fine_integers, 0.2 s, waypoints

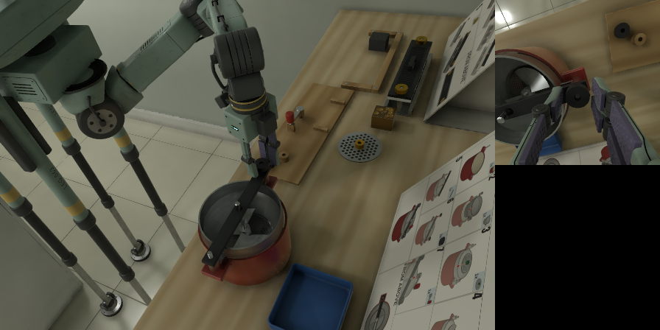R 679 -95 158, 0 0 -100, 45 90 0, 37. Base. Camera 912 -608 728, -32 62 -71, 94 30 -16
67863,-9465,15767,7188,30552,25,3733,0,0,0

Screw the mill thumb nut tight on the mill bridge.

67876,-9484,15793,-496,31420,-4,3737,11,12,1
